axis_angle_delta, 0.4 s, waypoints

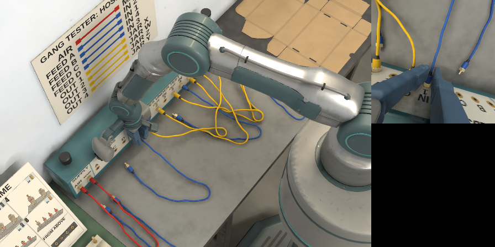R 600 179 52, -1 -6 -100, 0 100 -6, 10. Camera -47 659 1502, 34 -37 -87, -77 -64 -3

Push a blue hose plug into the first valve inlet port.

position: 0.1 0.2 0.6; rotation: 0.36 -0.74 0.56 0.4; gripper: 2.5
